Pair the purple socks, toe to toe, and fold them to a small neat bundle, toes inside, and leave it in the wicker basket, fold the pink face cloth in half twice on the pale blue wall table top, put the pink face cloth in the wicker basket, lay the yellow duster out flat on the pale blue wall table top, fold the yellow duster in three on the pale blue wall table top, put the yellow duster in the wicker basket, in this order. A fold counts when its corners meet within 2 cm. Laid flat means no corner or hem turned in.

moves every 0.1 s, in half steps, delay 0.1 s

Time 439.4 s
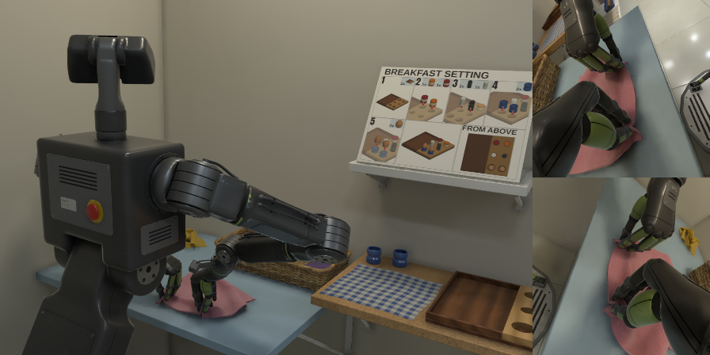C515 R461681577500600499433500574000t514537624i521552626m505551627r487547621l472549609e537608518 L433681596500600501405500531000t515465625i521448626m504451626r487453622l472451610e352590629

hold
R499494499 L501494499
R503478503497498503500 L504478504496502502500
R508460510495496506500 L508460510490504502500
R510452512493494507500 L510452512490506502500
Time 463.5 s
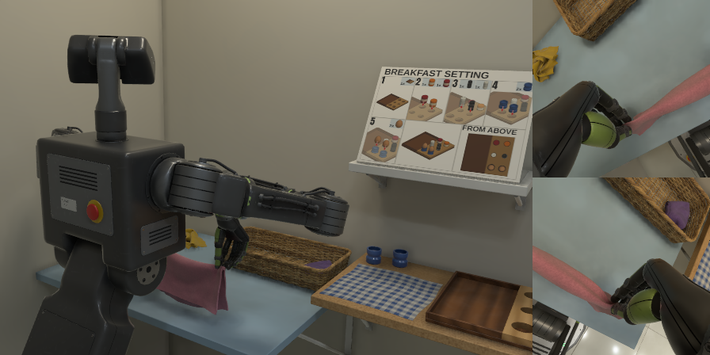C515 R474647574477591465549542576000t514537626i522550626m504550625r488547621l473549609e536597529 L425647606477591465450458424000t515463625i522447626m504448626r488453622l472451610e352578631

hold
hold
hold
hold
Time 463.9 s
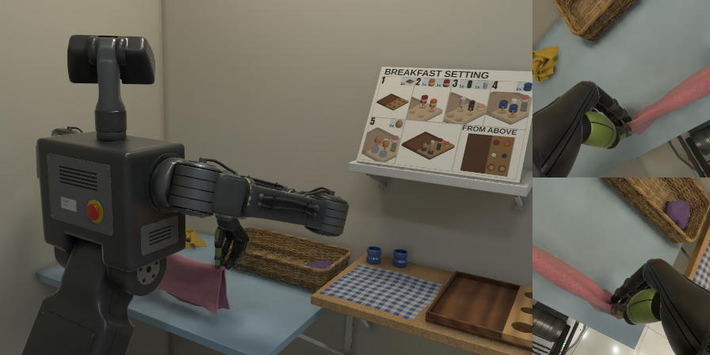C515 R474647574477591465549542576000t514537626i522550626m504550625r488547621l473549609e536597529 L425647606477591465450458424000t515463625i522447626m504448626r488453622l472451610e352578631

hold
hold
hold
hold
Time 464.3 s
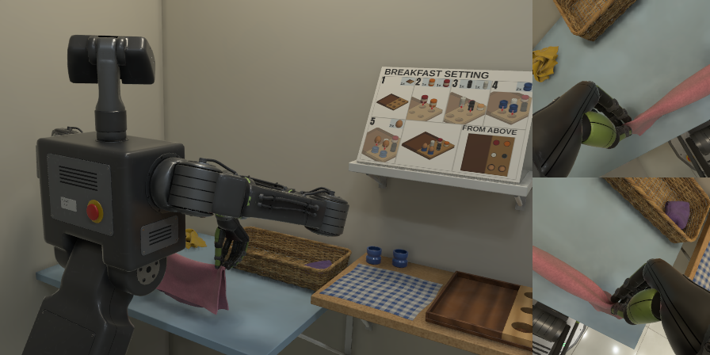C515 R474647574477591465549542576000t514537626i522550626m504550625r488547621l473549609e536597529 L425647606477591465450458424000t515463625i522447626m504448626r488453622l472451610e352578631

hold
hold
hold
hold
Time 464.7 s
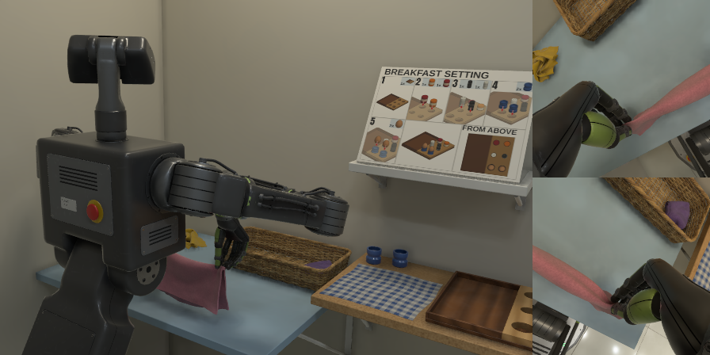C515 R474647574477591465549542576000t514537626i522550626m504550625r488547621l473549609e536597529 L425647606477591465450458424000t515463625i522447626m504448626r488453622l472451610e352578631

hold
hold
hold
hold
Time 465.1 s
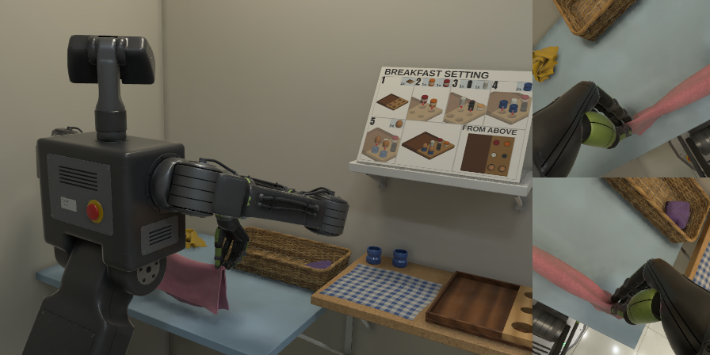C515 R474647574477591465549542576000t514537626i522550626m504550625r488547621l473549609e536597529 L425647606477591465450458424000t515463625i522447626m504448626r488453622l472451610e352578631

hold
hold
hold
R506512511506500497500 L506514511506498497500
R517528526511500494500 L515530525510498492500
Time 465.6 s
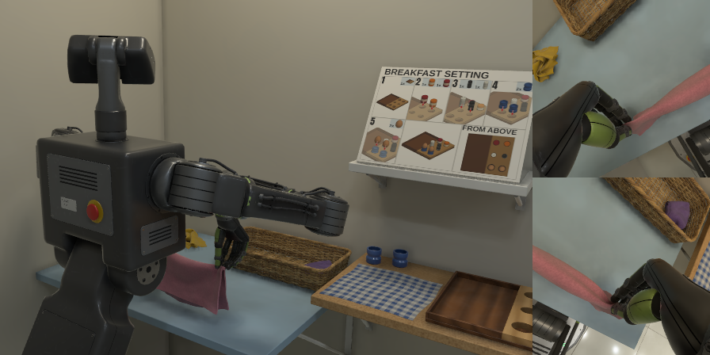C515 R474648576478591466550540577000t514537626i522550626m504550625r488547621l473549609e536597529 L426648607478591466450459423000t515463625i522447626m504448626r488453622l472451610e353579631

R527532541511502494500 L526534540511500494500
R534530552511502494500 L534530552512500492500
R537530558512500492500 L538530559512500492500e519508506
R538530559512500492500 L537530561512500492500
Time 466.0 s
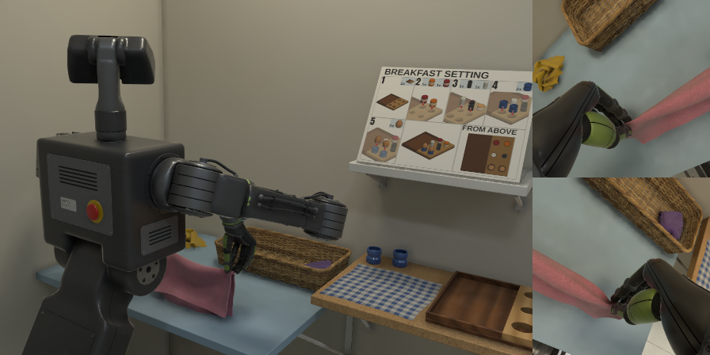C515 R480655585482595473552533579000t514537626i522550626m504550625r488547621l473549609e536599529 L432655616483595472449467421000t515463625i522447626m504448626r488453622l472451610e355582632

R537532558511500494500 L537532558511500494500
R536538555510500495500e492508509 L534538555508498494500
R534542552508500497500e491508510 L531542552508498494500
R531544550508500497500 L529546548507500495500
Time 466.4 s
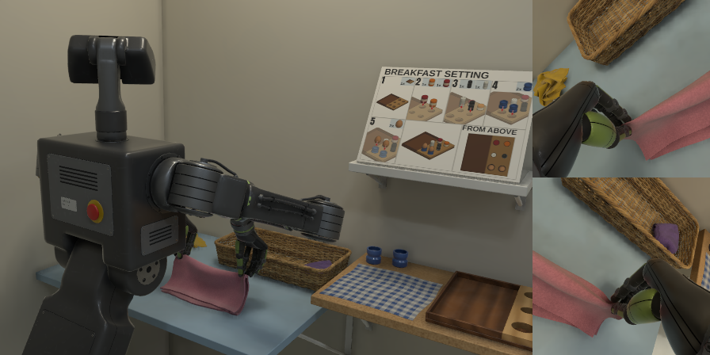C515 R490664600487597480553524581000t514537626i522550626m504550625r488547621l473549609e534601531 L442665631487597479448476418000t515463625i522447626m504448626r488453622l472451610e362586633

R528548544 L528548544506500497500
R524548539504502498500 L524548539
R521544533504502498500 L521542533504500498500
R518536527 L518534530
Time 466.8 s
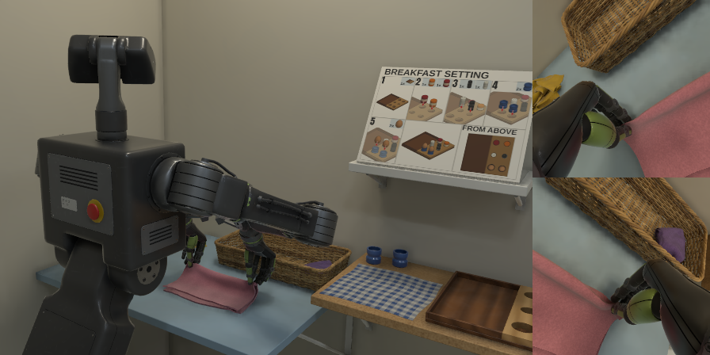C515 R495674608488598482553522582000t514537626i522550626m504550625r488547621l473549609e531605533 L447675639488598481447478418000t515463625i522447626m504448626r488453622l472451610e367591633

R517528523 L515526525e524510500
R512522519 L512520519e521506500
R506510511 L506510511
L501502501
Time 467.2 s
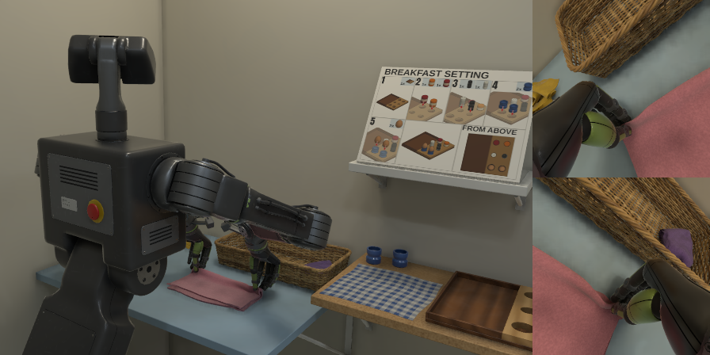C515 R499681613488598483554521582000t514537626i522550626m504550625r488547621l473549609e528608536 L450681645488598482447479418000t515463625i522447626m504448626r488453622l472451610e372594633

R500498497
hold
R500498497
hold
R500496500t504527488i498490495m501498497r499507502l498507502 L503496500t503476489i498511495m500502497r499493501l499494501
